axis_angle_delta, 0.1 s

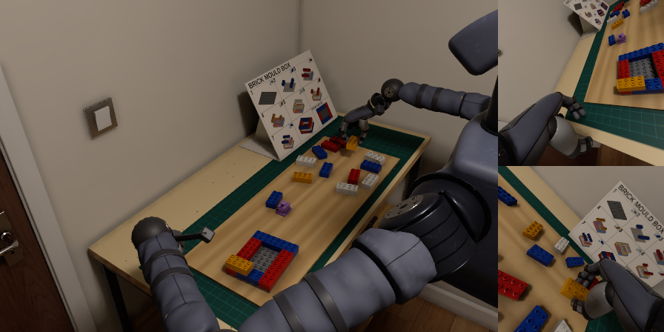R 574 -462 84, 0 0 -100, 95 30 0, 26, tips 15 27 124, 24 67 126, 6 67 125, -10 40 61, -21 40 55. L 556 333 106, -1 -1 -100, -74 67 0, 42, tips 15 -18 124, 23 -75 125, 7 -75 125, -10 -40 66, -21 -39 60. Camera -77 727 852, 58 -60 -55, -73 -68 -4

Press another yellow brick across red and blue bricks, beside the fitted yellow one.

right position: -1.1 5.3 -0.1; rotation: 0.00 0.03 1.00 6.7; gripper: 1.1; thumb: 0.3 3.0 -1.2; index: -0.2 -1.6 -0.5; middle: 0.0 -1.4 -0.6; ring: 0.0 0.0 -0.2; little: 0.1 0.1 -0.2
left position: 0.4 0.8 0.0; rotation: 0.15 -0.22 0.96 2.1; gripper: 4.2; thumb: 0.0 0.0 0.0; index: 0.0 0.0 0.0; middle: 0.0 -0.1 -0.1; ring: 0.0 0.0 0.0; little: 0.0 0.0 0.0
